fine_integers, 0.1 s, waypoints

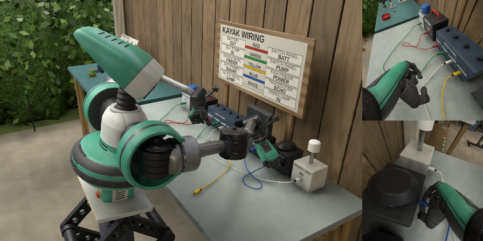R 665 -70 29, 36 16 -92, -8 -98 -20, 2, tips 16 35 105, 18 58 107, 6 45 63, -10 43 55, -22 42 51. L 530 266 115, 37 -19 -91, -1 -98 20, 13, tips 17 -27 106, 18 -67 108, 6 -43 74, -10 -40 66, -21 -39 60. Base. Camera -255 -940 805, 43 80 -42, 88 -48 -1
66473,-6995,2900,-29025,1787,-5214,168,1625,3482,10546,1833,5770,10748,645,4531,6258,-1011,4314,5528,-2179,4196,5066,52983,26561,11523,28933,430,5528,1301,1696,-2700,10616,1777,-6678,10793,642,-4325,7382,-964,-3994,6607,-2149,-3889,5976,0,0,0

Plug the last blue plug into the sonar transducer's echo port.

67333,-6929,2923,-29017,1638,-5252,0,2088,5417,9402,2290,3885,9533,648,4546,6210,-1030,4325,5565,-2126,4196,5111,53171,26644,11300,29049,331,5489,1224,1690,-2695,10616,1765,-6767,10763,643,-4341,7350,-966,-4004,6541,-2133,-3890,5981,16,6,4
